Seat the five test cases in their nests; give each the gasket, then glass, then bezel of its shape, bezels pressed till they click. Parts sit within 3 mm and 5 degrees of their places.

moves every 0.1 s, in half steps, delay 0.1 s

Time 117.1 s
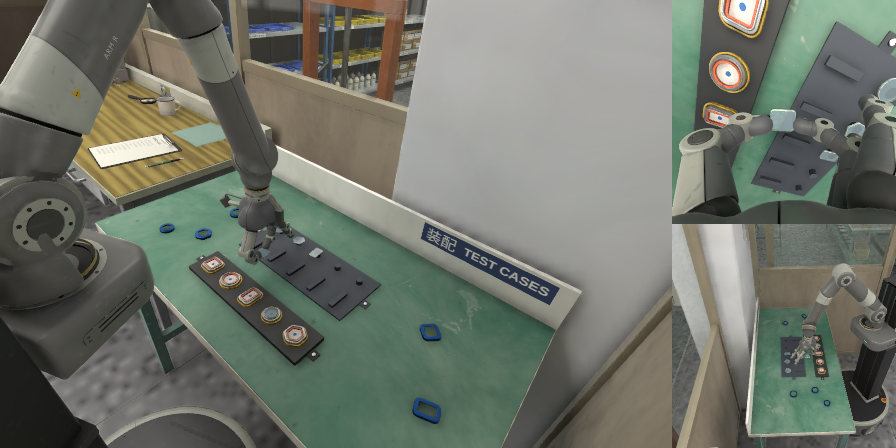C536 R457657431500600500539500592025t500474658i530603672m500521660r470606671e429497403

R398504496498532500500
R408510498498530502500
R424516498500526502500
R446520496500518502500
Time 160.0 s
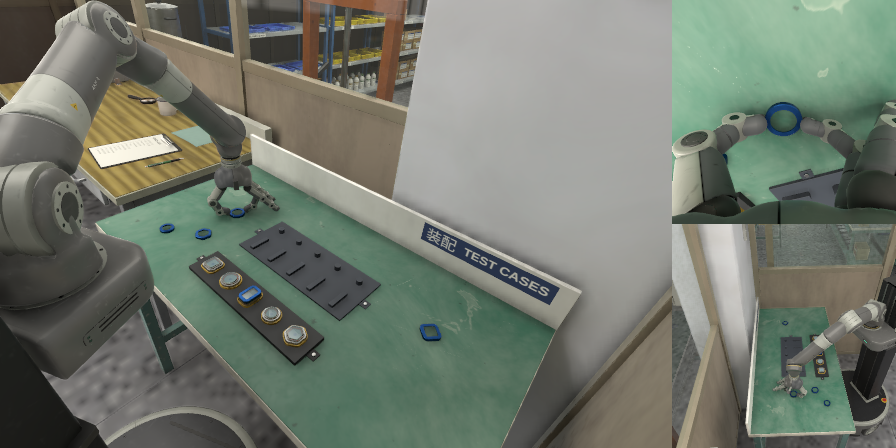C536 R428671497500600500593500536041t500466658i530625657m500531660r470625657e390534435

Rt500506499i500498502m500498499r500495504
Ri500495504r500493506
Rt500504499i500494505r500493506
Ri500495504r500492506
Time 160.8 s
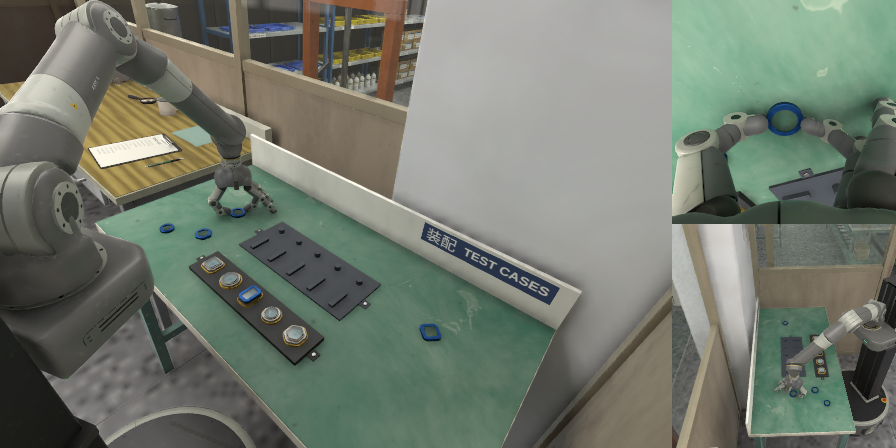C536 R428669497500600500593500536040t500468659i530614665m500532661r470614666e390532434

R506444466e489450476
R510448443500502500500i500498502
R512460423498504500500
R516478408498504500500
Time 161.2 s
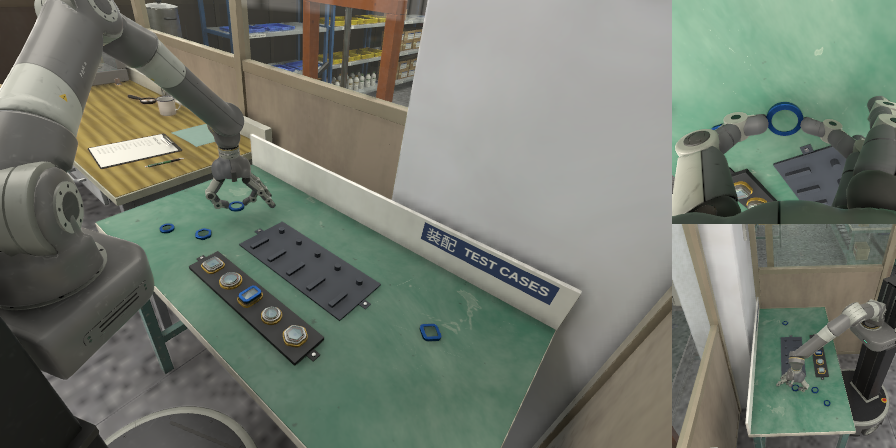C536 R430658488501600501594499535040t500468659i530612667m500532661r470611668e389519427

R515494402498504500500
R516500399498506500500
R516500399i500501499
R516500397498504500500
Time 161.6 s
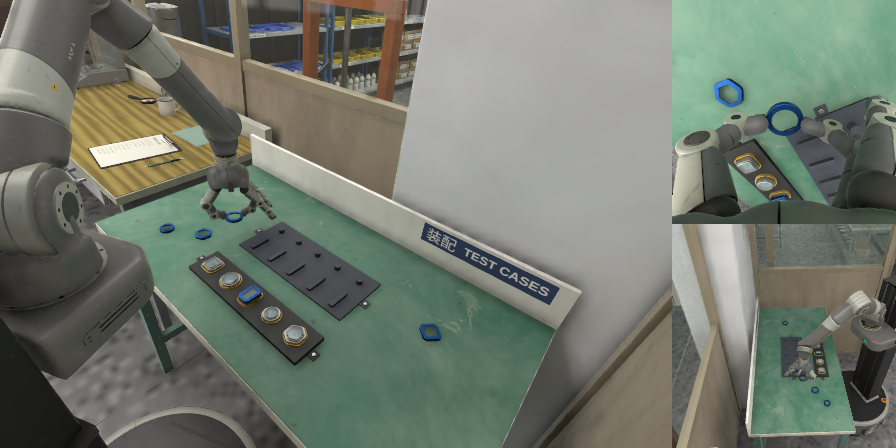C536 R433657469500600500595500531040t500468659i530611668m500532661r470611668e392510422

R516500397498506500500
R516500399i500499500
R517500401500504500500
R516502399500506500500
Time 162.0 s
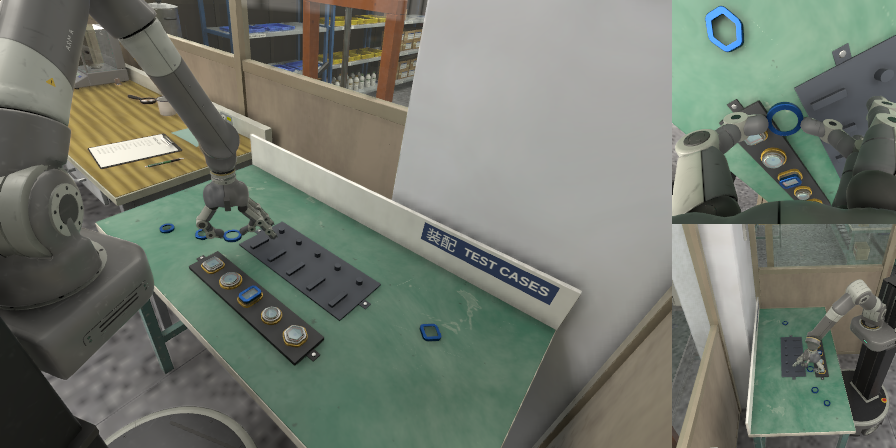C536 R436657446500600500596500529040t500468659i530611667m500532661r470611668e399501414

R516504399498506500500e546476471
R514508410e551484477
R513514424498502500500e557492479
R511520447498504500500e553502488
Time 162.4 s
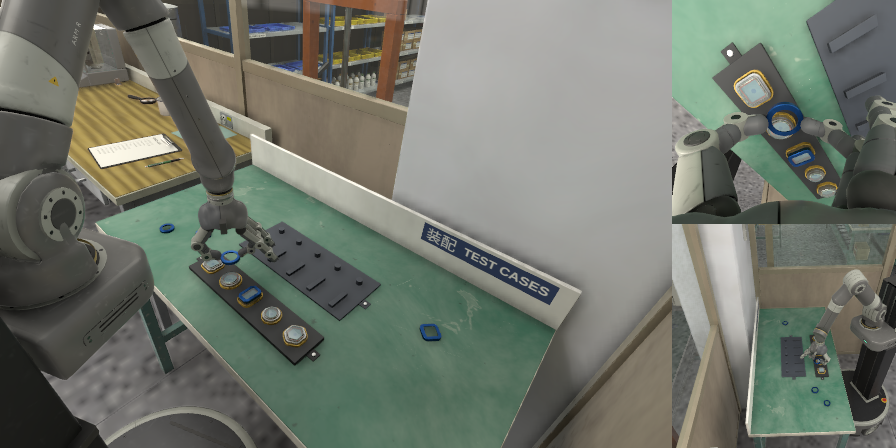C536 R440657424500600500597499525040t500468659i530610668m500532661r470611668e410495407

R504518469e544506494
R501510486e522504500
Re505502503
hold
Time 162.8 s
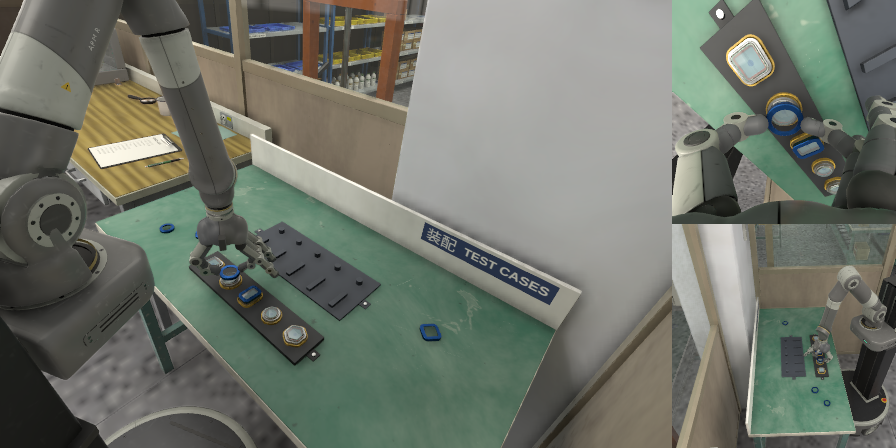C536 R441661416500600500597500524040t500468659i530610668m500532661r470611668e420496405

hold
R498508500t500504498i500501500m500494498
R496514499t500506498i500498501m500491497r500497502
R498516498t500507497i500493504m500488496r500494503
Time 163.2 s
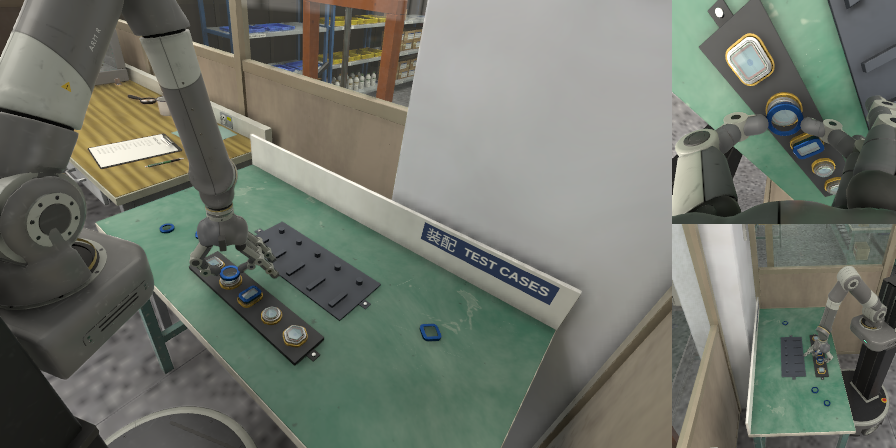C536 R441662416500600499597500523040t500468659i530610668m500532661r470611668e421496406

R500514500i500492505r500493504
R500512500i500492504r500492505
R500508500i500492504r500492504
R500510500i500493504r500493504
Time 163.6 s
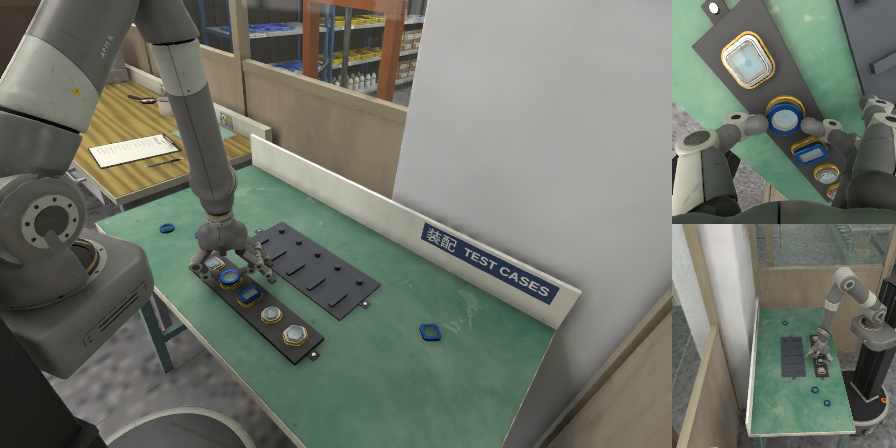C536 R441665416500600499597500523040t500468659i530603672m500532661r470604672e425499407

R500514500
R500518500500500502500i500496502m500489496r500496502
R500522500
R500524500
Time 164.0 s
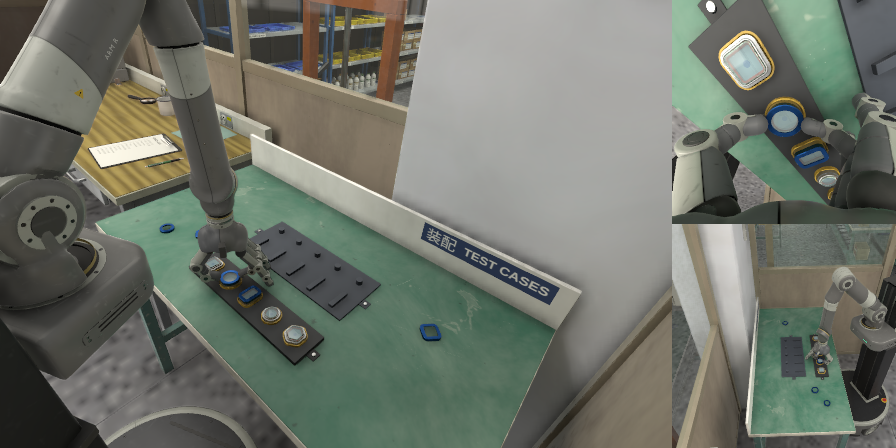C536 R441666416500600500597500523041t500468657i530596676m500532659r470597675e428499407

R500524500
hold
hold
R500512500
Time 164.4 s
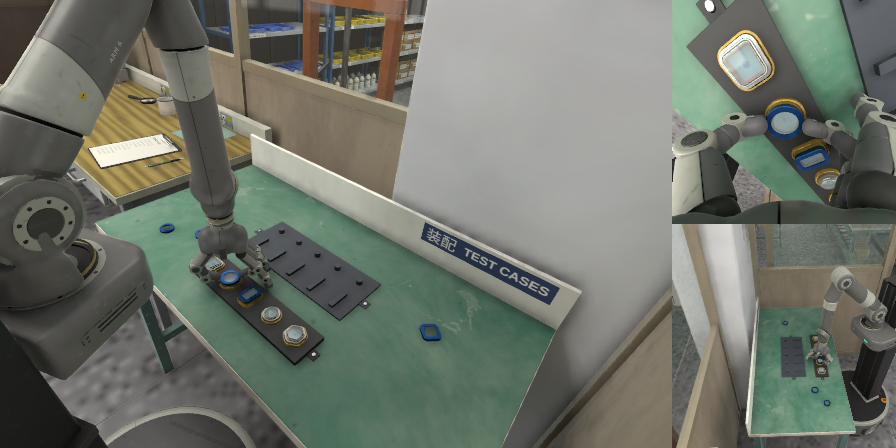C536 R441667416500600500597500523042t500467656i530594676m500533656r470595676e430500407

R500502500t500506500m500491500
R500496500t500502500m500497500e484498503
R500494500t500499499m500501500e482496501
R500494500t500498499m500502502e490496500
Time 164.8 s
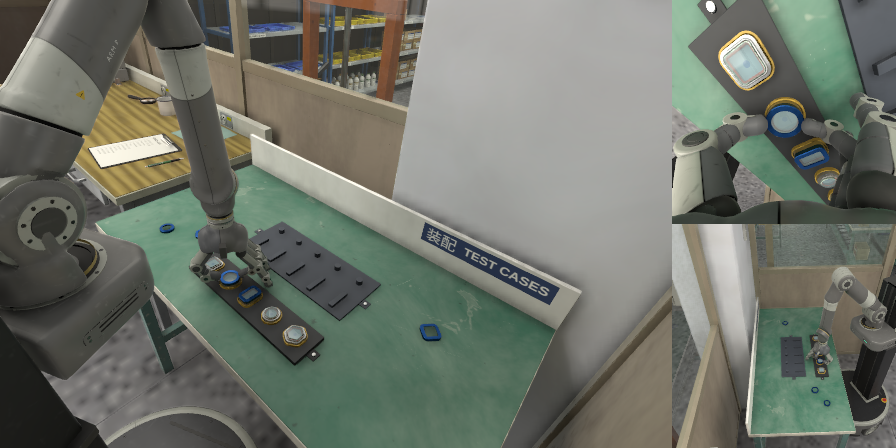C536 R441666416500600500597500524041t500468657i530594676m500532658r470595676e426499407

Re496496501
Rt500497501i500507497m500501501r500507497
Rt500497502i500518490r500517491
Rt500497502i500520489m500501501r500522486
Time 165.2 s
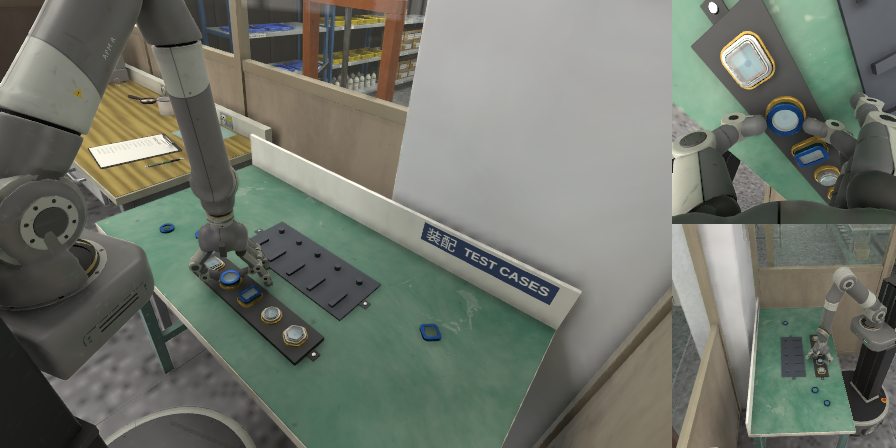C536 R441665416500600500597500523045t500466656i530595676m500534660r470596676e426499407

Rt500498502i500519488r500519487
Ri500514489
R500494500t500499501i500509492r500508493
R498484502i500506495r500504496
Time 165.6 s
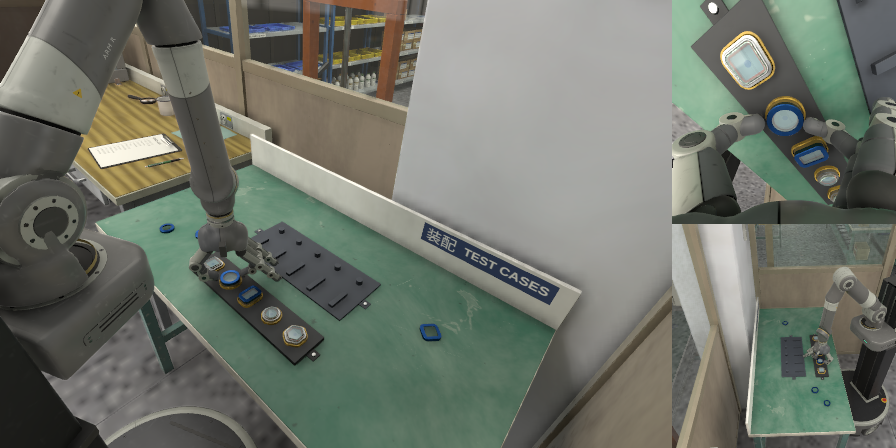C536 R441665416500600500597500523049t500463659i530620661m500535661r470621661e425498407

R492474512
R481466528m500499500r500503498
R469468550t500502499i500499501m500496499r500499501
R458478569t500500499i500500499m500499500r500501499
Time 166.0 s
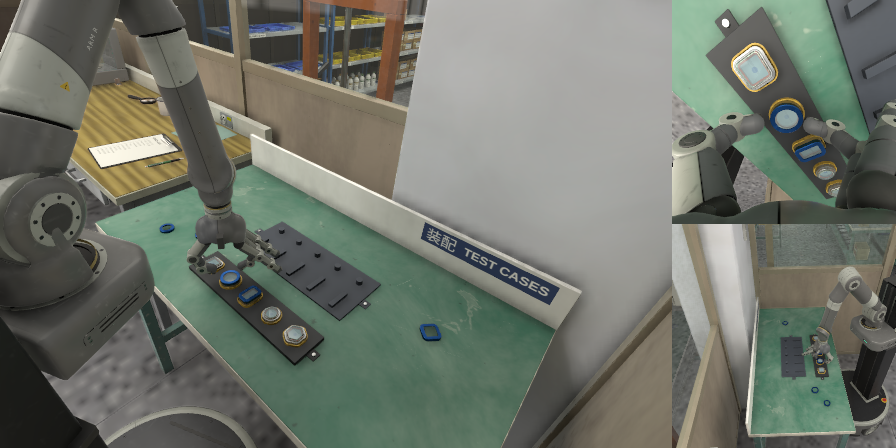C536 R439660419500600500597500523049t500463659i530625657m500535661r470624657e415495406

R450490580t500502499i500499501m500497499r500499501
R446498585t500500499i500501499m500501500r500501499
R445500587500502500500i500504497
R445500587i500503497
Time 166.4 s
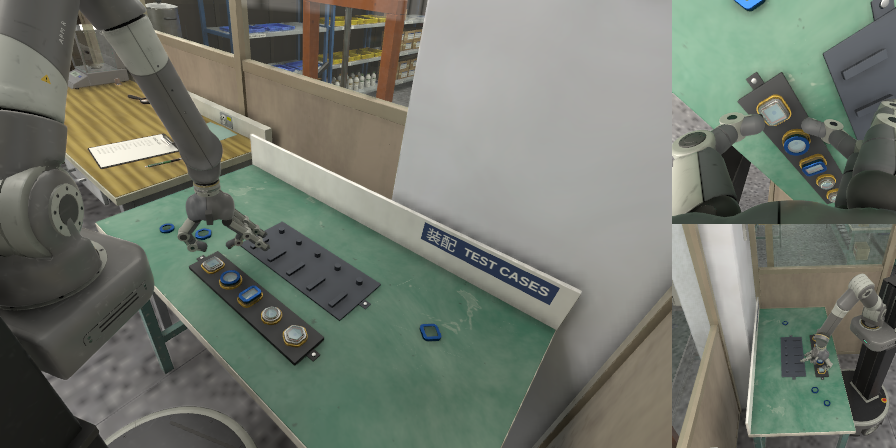C536 R428657436500600500597500523045t500464658i530622659m500532660r470624657e396498410

R447502587i500501499
R447508587
R451518578
R457528567
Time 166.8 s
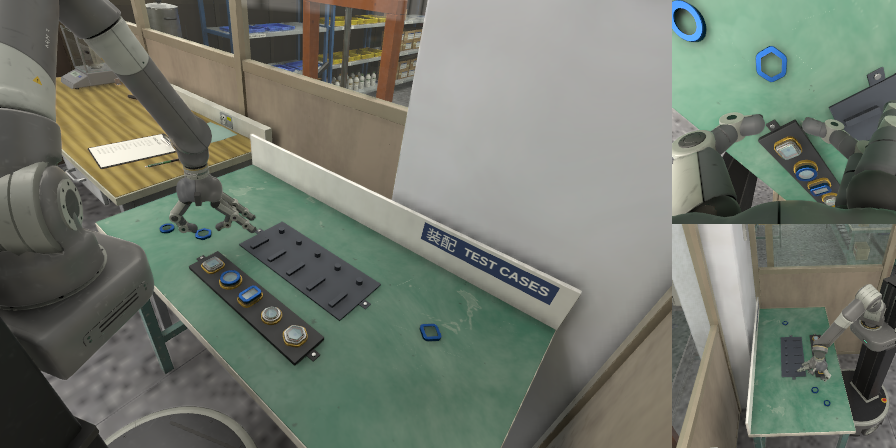C536 R416657456500600499597500522047t500464658i530625657m500533660r470624657e382505415

R472532546502500500500
R485532527
R492520512
R498506502
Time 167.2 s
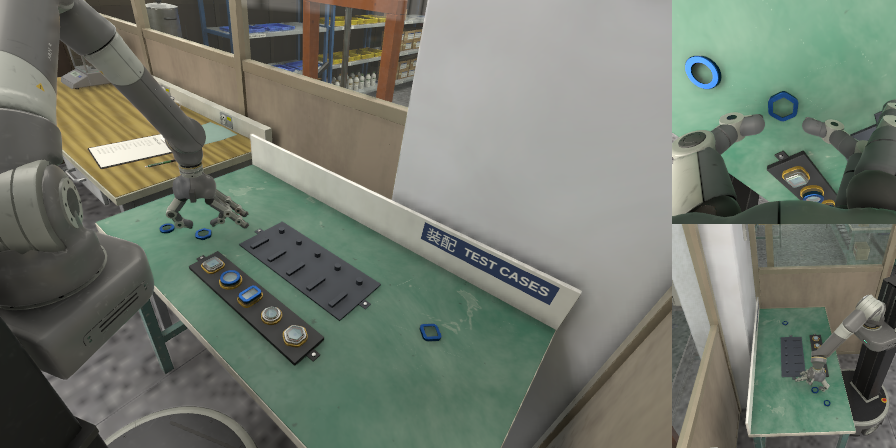C536 R409665467500600499597500522047t500464658i530624657m500533660r470624657e377514421

hold
hold
R502506500
R502514500
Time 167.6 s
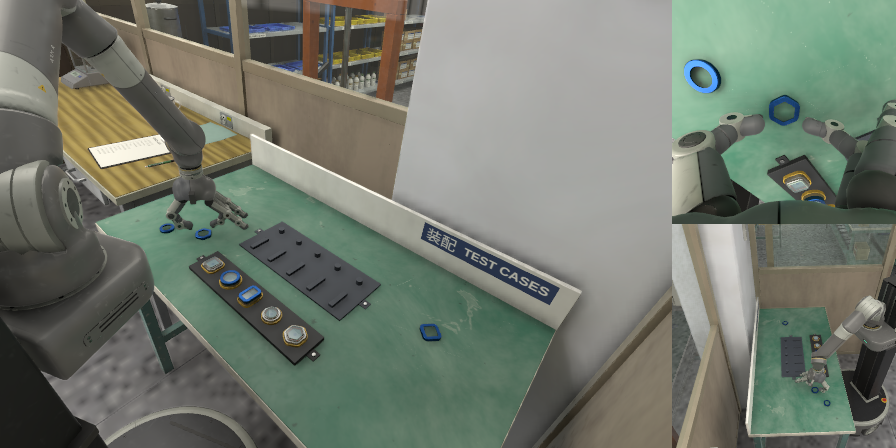C536 R409665467500600500597500522047t500464658i530624657m500533660r470624657e377514421

R500520500
R500522500
R500518500
R500514500t500503500m500496500
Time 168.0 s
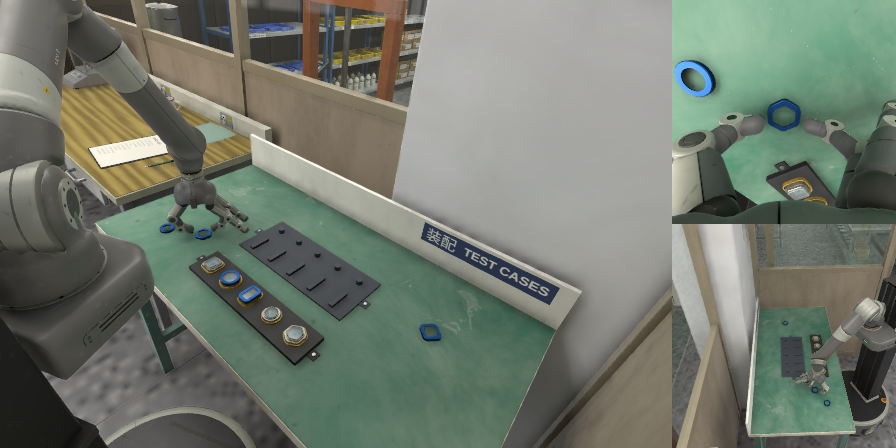C536 R409669467500600500597500522047t500464658i530624657m500533660r470624657e378516423

R500508500t500504500m500495500
R500504500m500495500
Rt500506500m500495500
Rt500506500m500495500
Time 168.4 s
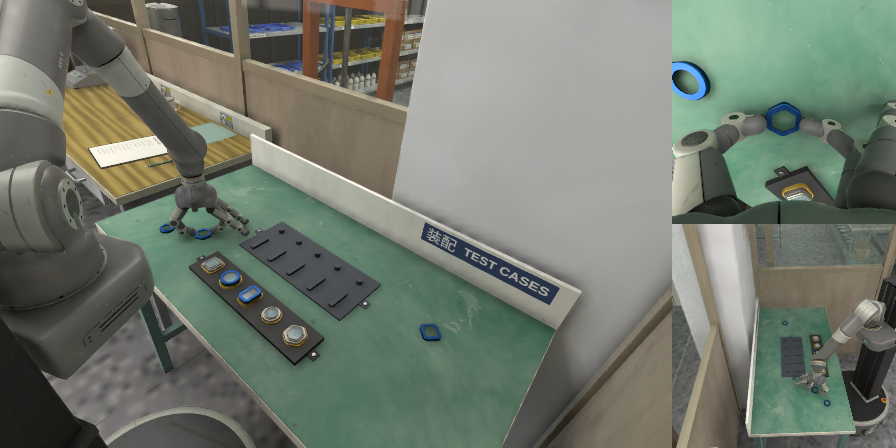C536 R409671467500600500597500522040t500467658i530624657m500529660r470624657e378518425

Rt500501499m500498499
Rt500501499i500496503m500496498r500495504
Ri500494505r500493506
Ri500493506r500493506
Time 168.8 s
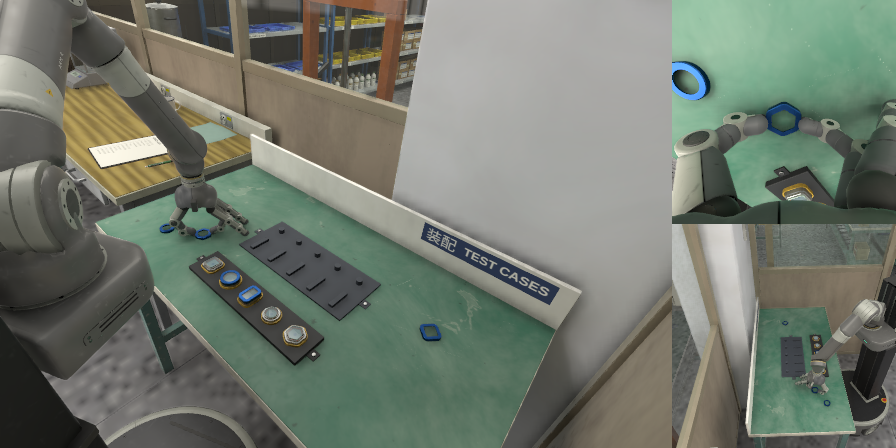C536 R409671467500600500597500522038t500467658i530621660m500528660r470621660e378518424

Ri500492506m500497499r500493505
Rr500493505
R500498500
R500488500i500496503r500496503
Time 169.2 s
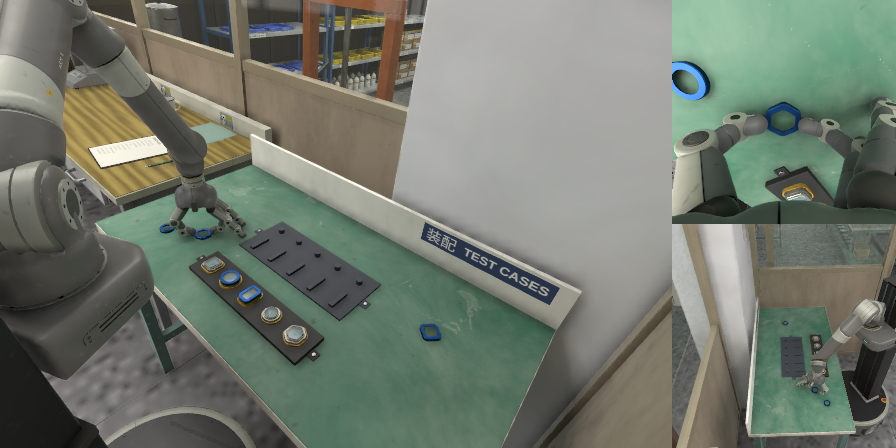C536 R409671467500600500597500522038t500467658i530614665m500528660r470614665e379518425

R502474498
R512456488
R524444473
R538448454
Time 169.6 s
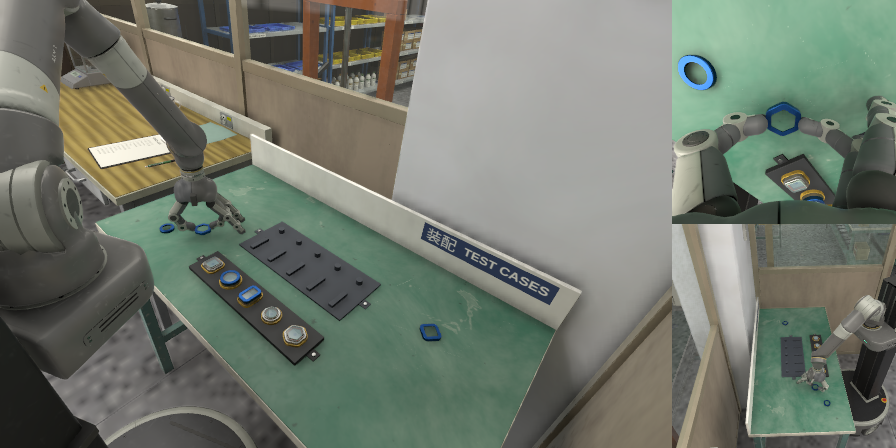C536 R411662464500600500597500522038t500467658i530611668m500528660r470611668e379510419

R552462438
R562480428498498500500
R567494421
R568500418500498500500
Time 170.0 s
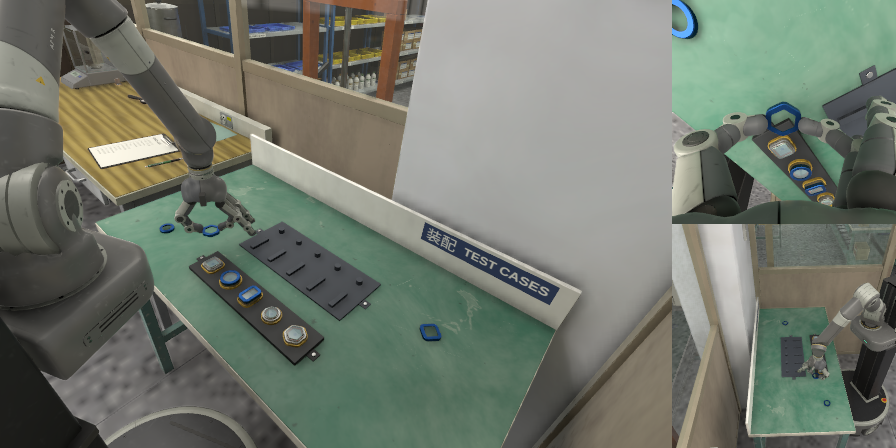C536 R423657451500600500597500523038t500467658i530611668m500528660r470611668e387503415

R568500418500498500500
R568500418498498500500
R567500421498498500500
R567500421500498500500
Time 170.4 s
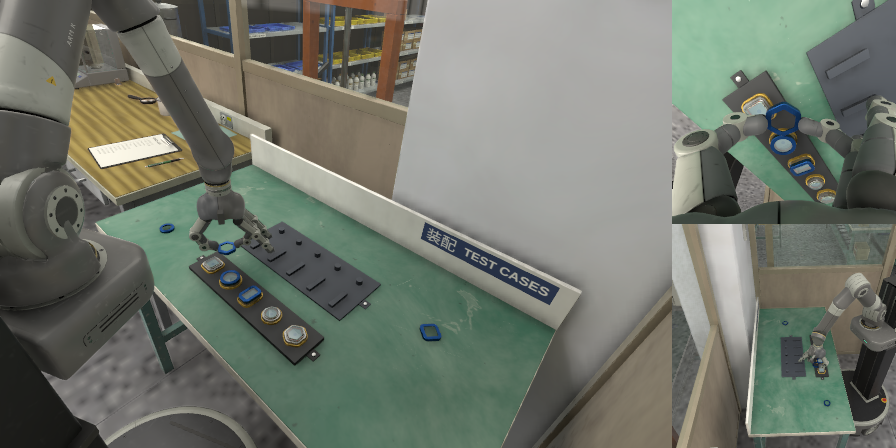C536 R438657433500600500597500525038t500467658i530611668m500528660r470611668e403497410

R569500420500498500500
R568500418
R566500419498498498500
R566500419
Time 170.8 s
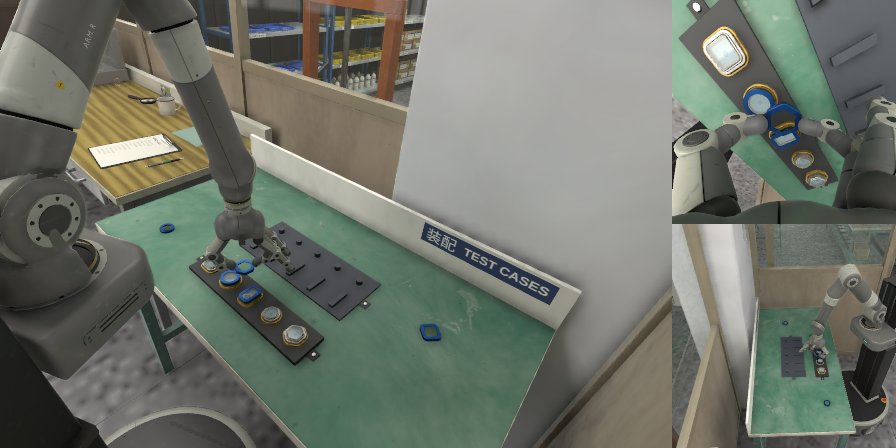C536 R453657415500600500596500526038t500467658i530611668m500528660r470611668e421494403

R566500419500498500500
R567500421500498500500
R568500418498498500500
R567502421
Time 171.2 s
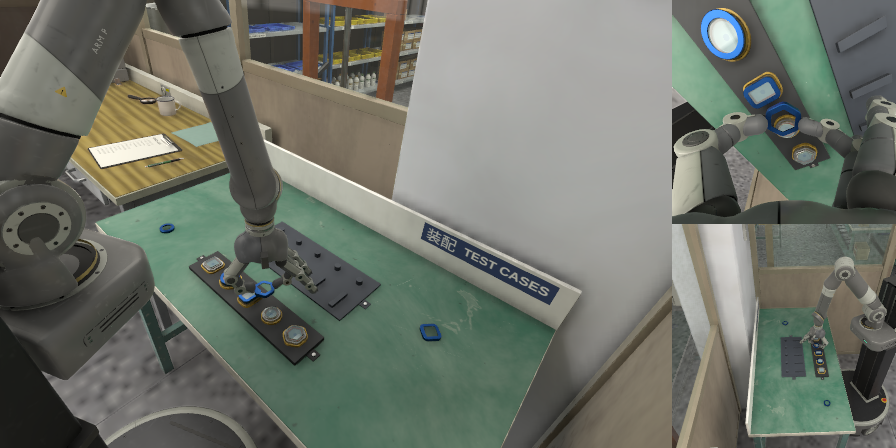C536 R470657395500600500596500529038t500467658i530611668m500528660r470611668e440493391

R565504421500498498500e555508457
R560510428e554510460
R552514438500498500500e550516464
R535518457
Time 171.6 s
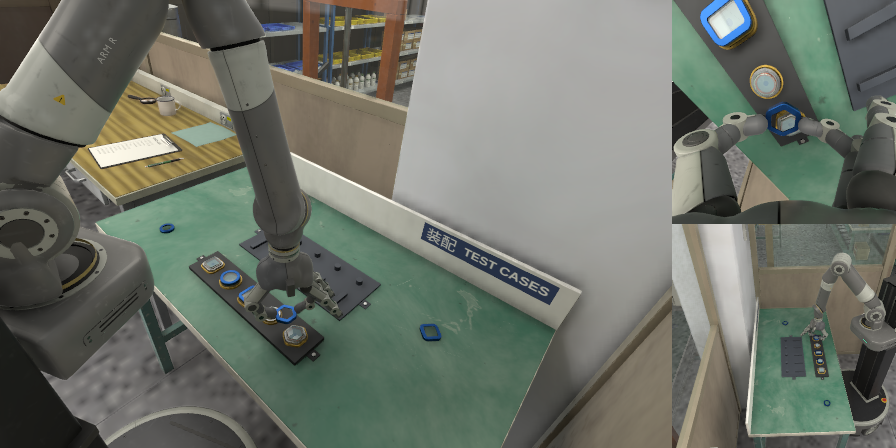C536 R482658380500600500595500530038t500467658i530611668m500528660r470611668e450495383

R522518476
R510510490
hold
R498500500t500503499
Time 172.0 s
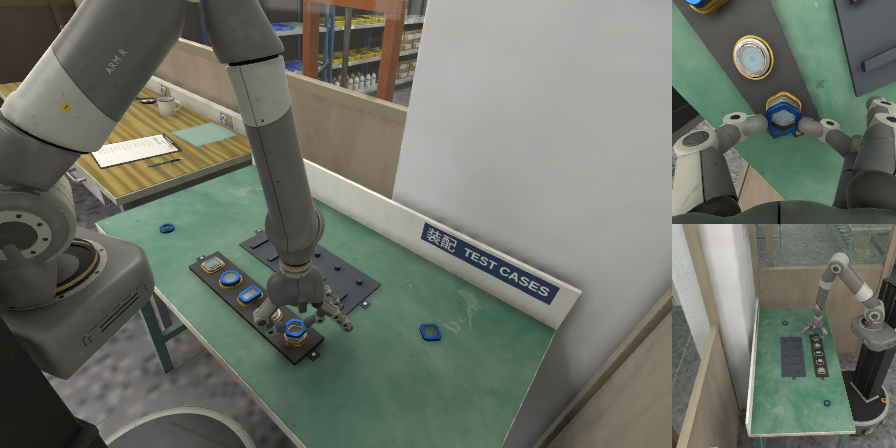C536 R487661375500600500595500530038t500467658i530611668m500528660r470611668e457498379

hold
R500502500t500504498m500496499
R500506500t500505498i500498501m500492498r500497502
R500512500t500507497i500495503m500490496r500493504
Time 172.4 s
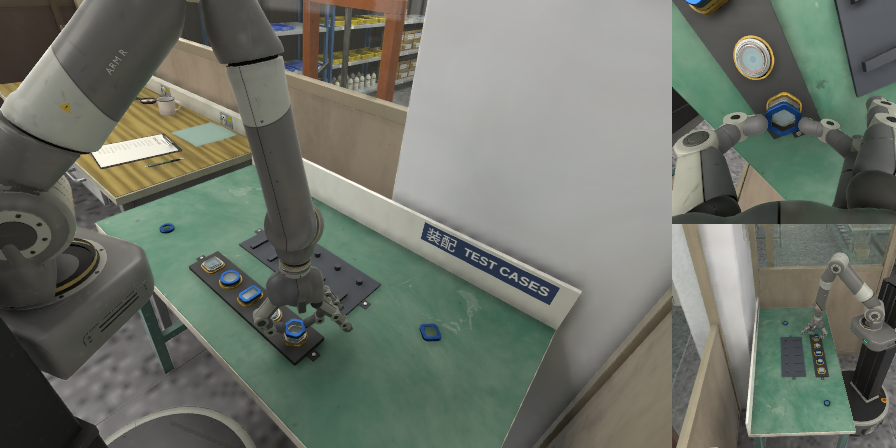C536 R487662375500600500595500530038t500468658i530611668m500529660r470611668e457498379

R502516500i500493504m500489496r500492505
R500516500i500492505r500492505
R498512500t500507497i500492504r500492504
R500508498i500493504
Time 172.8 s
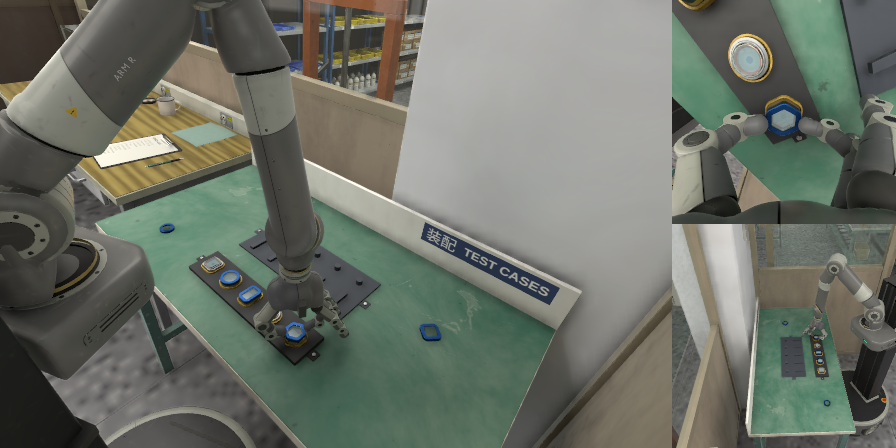C536 R487665375500600500595500530038t500468658i530602673m500528660r470601674e460501379

R500510498
R500514498i500495502r500497502
R500518498
R500524500
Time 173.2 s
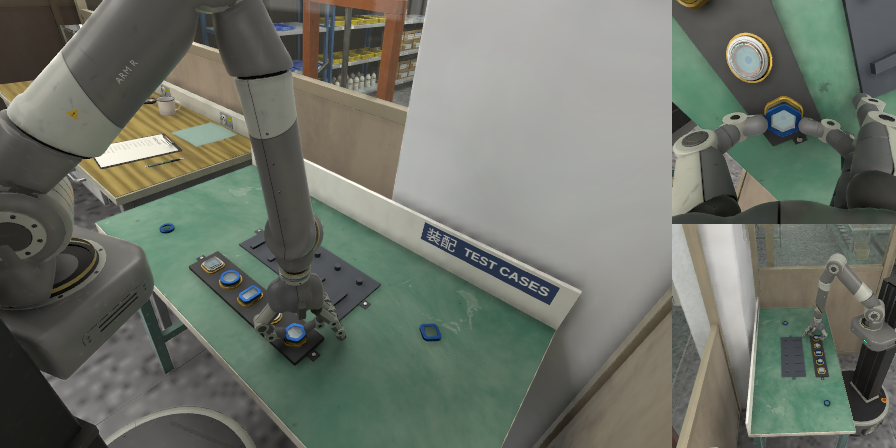C536 R487666375500600500595500530038t500467657i530596676m500529659r470597675e461501378

R500526500
R500526500
hold
R500522498
R500514498
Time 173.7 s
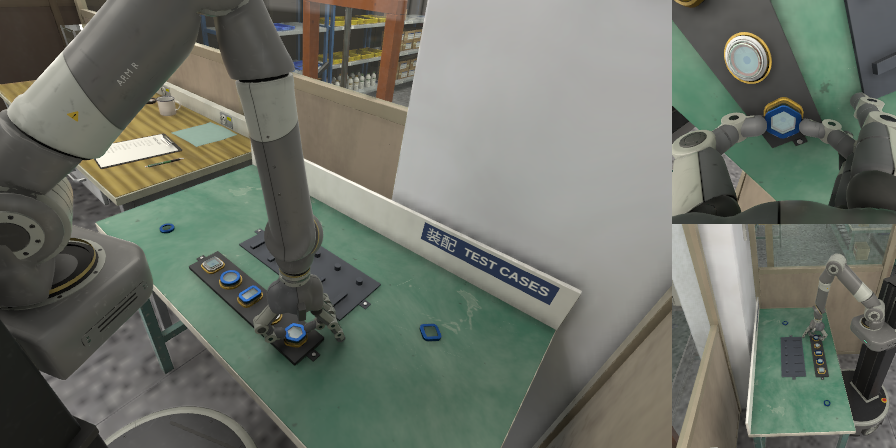C536 R487667375500600500595500530039t500467655i530595676m500529657r470595677e462502378

R498504498t500506500m500491500
R498498498t500502500m500497500
R500496498t500499499m500500499
R500496500t500498499m500501499
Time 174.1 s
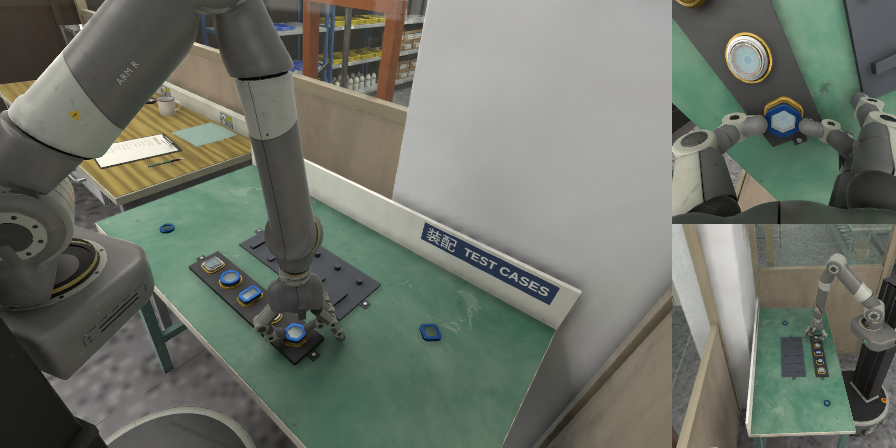C536 R487666375500600500595500530038t500467657i530595676m500529658r470595677e461501378

Rt500498499m500501499
hold
Rt500499501i500514493m500502501r500514492
Ri500520489m500503502r500521487
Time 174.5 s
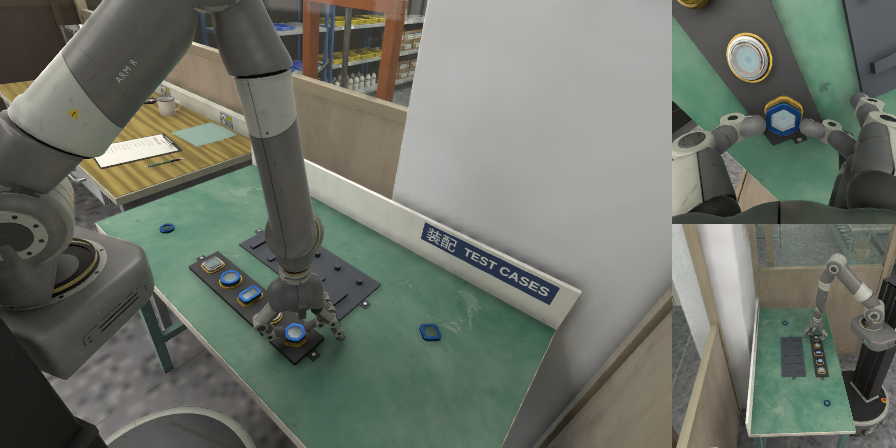C536 R487666375500600500595500530041t500465656i530595676m500530657r470596676e461501378

Ri500522486r500520487
Rt500500501i500516489r500516489
R500492500i500511491m500501501r500511492
R502484500t500500501i500507494m500501501r500507494
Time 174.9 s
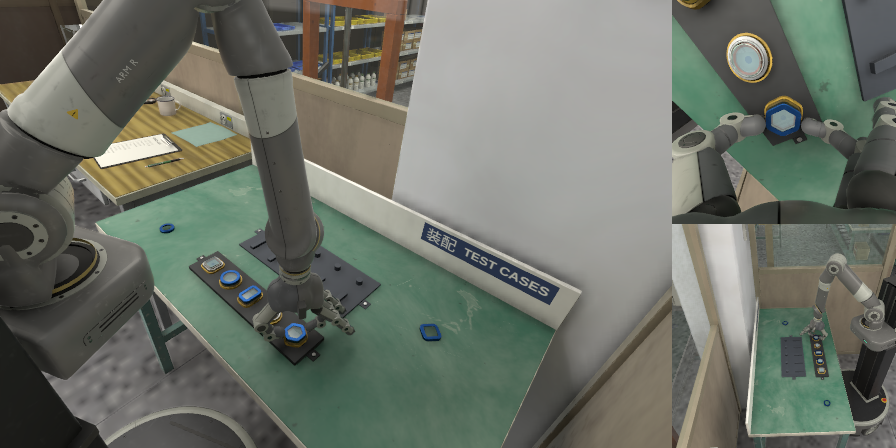C536 R487665375500600500595500530044t500465657i530620661m500532659r470619662e461501378

R514472499r500503497
R531466502500502500500i500505496r500503498
R556468506500504500500i500505496r500505496
R577478508500506500500r500504496
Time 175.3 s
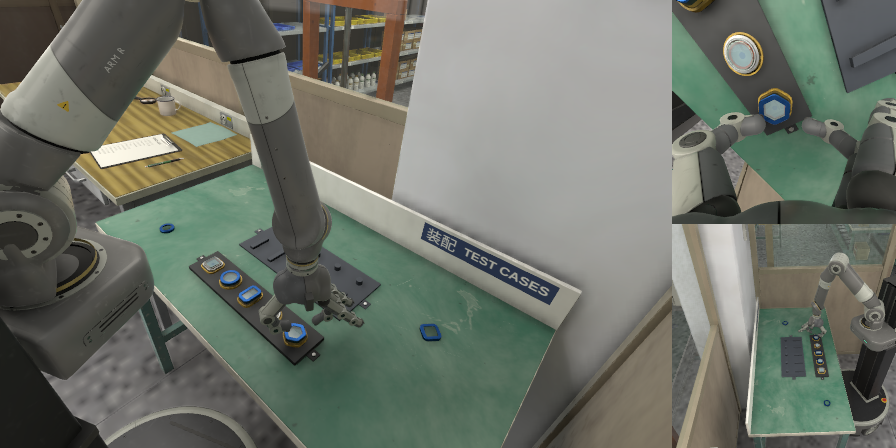C536 R494658376500600500596500529045t500465658i530622660m500533660r470623658e456498381

R589490508500508500500i500503497r500501499
R595498509500508500500
R599500508500508500500
R599500508500506500500
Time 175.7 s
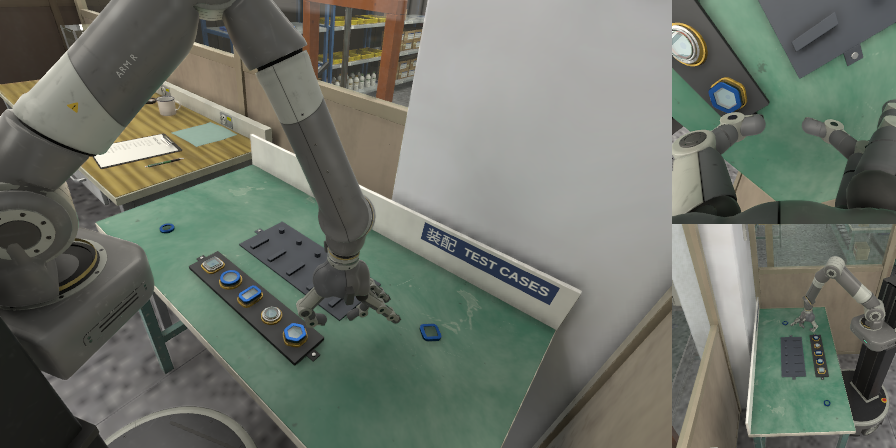C536 R515657378499600500597501523045t500465658i530624657m500533660r470624657e461505386

R597500509500506498500
R597500509500508498500
R598500511500508498500e535552514
R599500510500508498500e536556510
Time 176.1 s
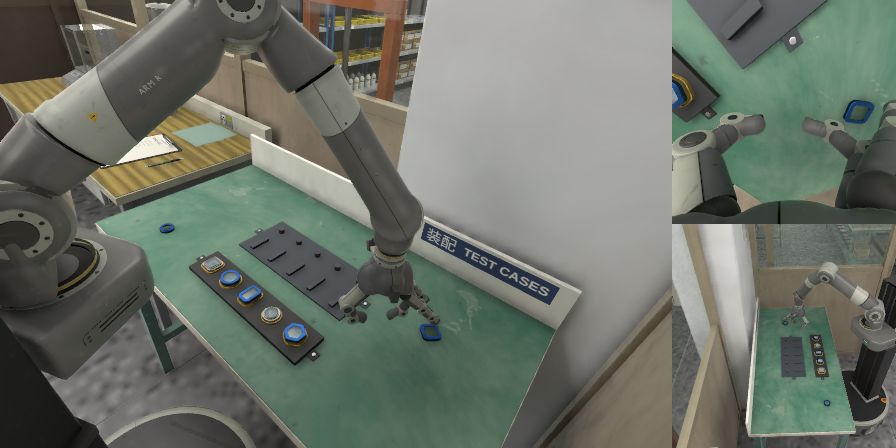C536 R537657380499600500598501517045t500465658i530625657m500533660r470624657e469516389

R598502511502508498500e539558501
R595506509502506498500
R587516507500506498500
R574528507500506498500
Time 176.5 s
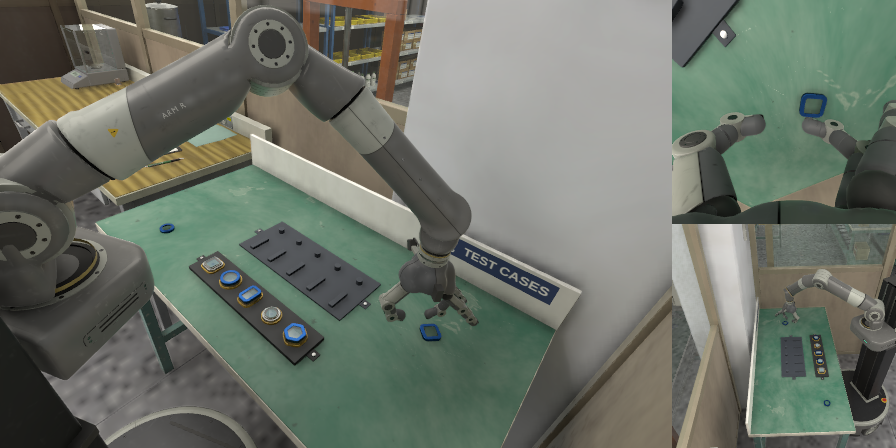C536 R556658382499600500599501513045t500465658i530625657m500533660r470624657e476527389

R552534505502504498500
R531532502
R513520502
hold
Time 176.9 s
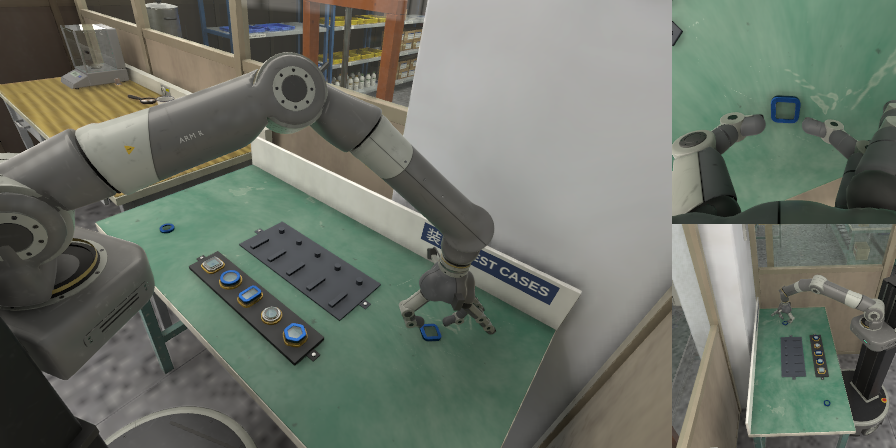C536 R566664383499600500600501510045t500465658i530625657m500533660r470624657e483541387

R500500500
hold
hold
R500506500
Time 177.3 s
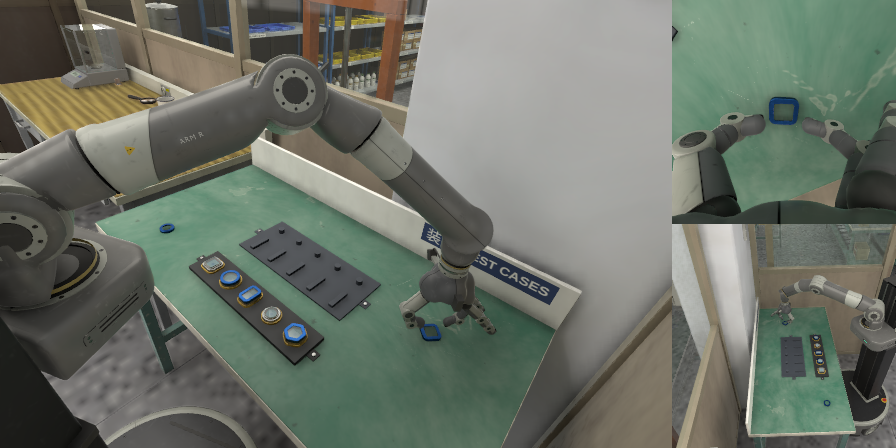C536 R566665383500600500599500510045t500465658i530625657m500533660r470624657e484541387

R500514500
R500520498
R500522498
R500518500
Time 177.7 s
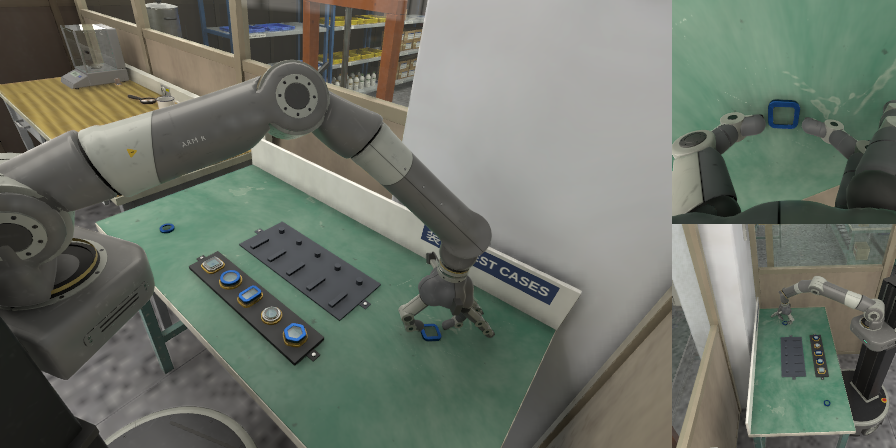C536 R566669383500600500599500510045t500465658i530625657m500533660r470624657e485544386

R500514500t500502500m500496500
R500508500t500503500m500495500
R500504500t500506500m500495500
Rt500506500m500495500
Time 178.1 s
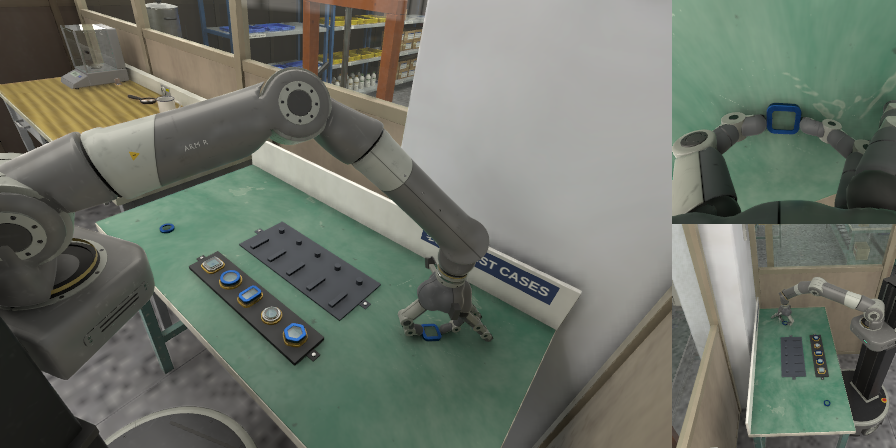C536 R566671383500600500599500510040t500466658i530625657m500529660r470624657e485545386

Rt500505500m500495500
Rt500500499i500499501m500498499
Rt500500499i500495505m500497498r500495504
Ri500493506r500493506
Rt500502499i500493506m500496499r500493506
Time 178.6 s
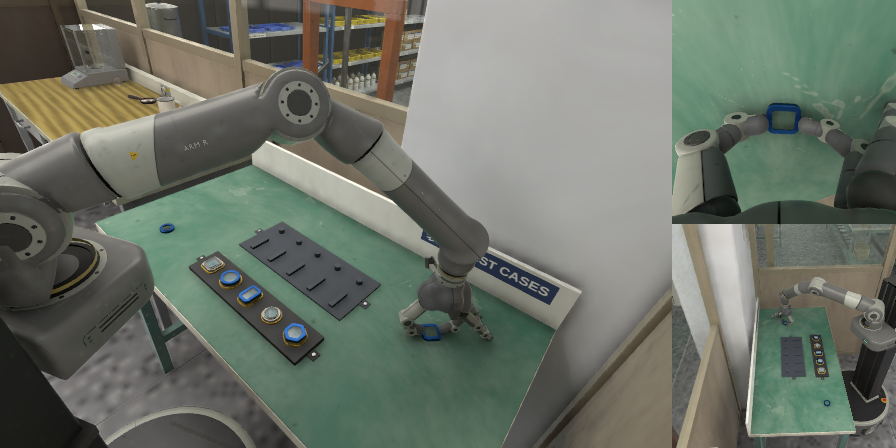C536 R566671383500600500599500510037t500468658i530624658m500528660r470624658e485545386

Ri500495504r500492506
Ri500495503
R500498500
R498488500i500496503m500497499r500496503
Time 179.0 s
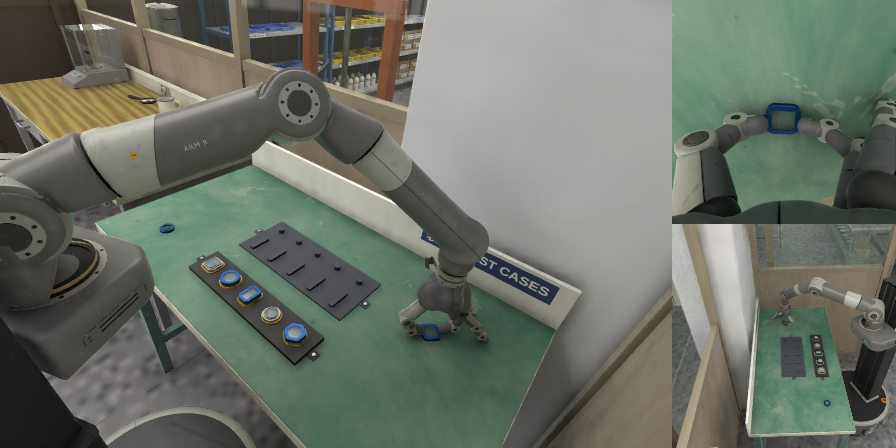C536 R566671383500600500599500510036t500468658i530616664m500527660r470615665e485545386

R496474501i500496503
R485456505
R465444510500496500500
R443446521500490500500
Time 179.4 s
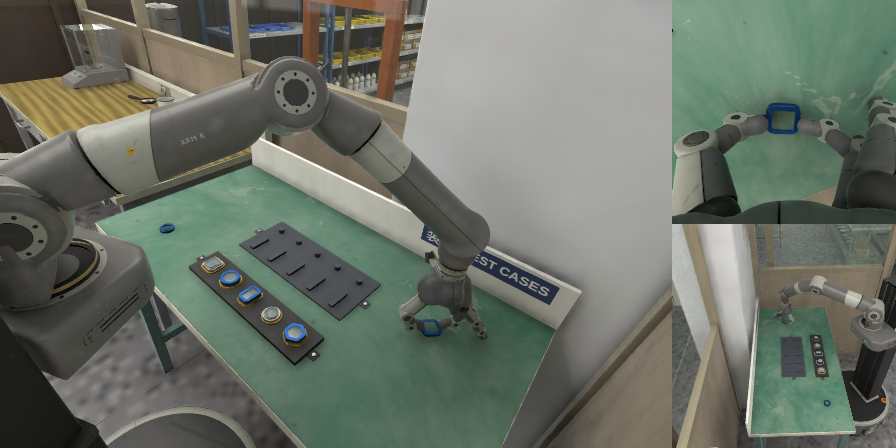C536 R565666384500600500599500510036t500468658i530611667m500527660r470611667e483540387

R422460529500488500500
R406480533498486502500
R401494534498484502500
R399500535498484502500
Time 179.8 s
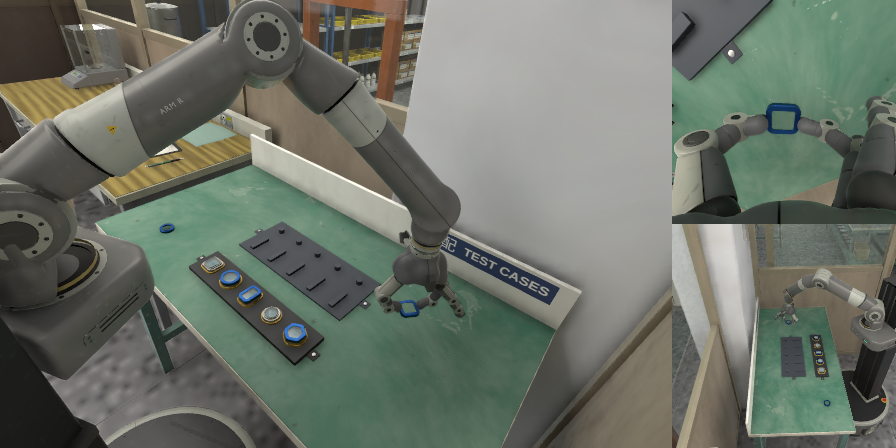C536 R548657389501600500598499519036t500468658i530611668m500527660r470611668e473523391

R399500535498486502500
R397500535500486502500e447458522
R399500535500484502500
R399500535498484502500
